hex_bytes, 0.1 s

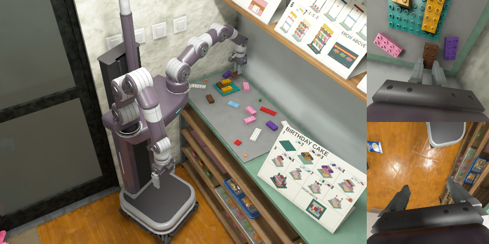R -106 1265 929, 0 100 0, 61 0 79, 94. L 331 1343 1824, 0 100 1, -54 -1 84, 24. Base. Camera 2231, -1 70 71, 100 2 0

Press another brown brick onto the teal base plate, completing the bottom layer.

8008008008008008000008577DE7C280A7FC698D87800800800
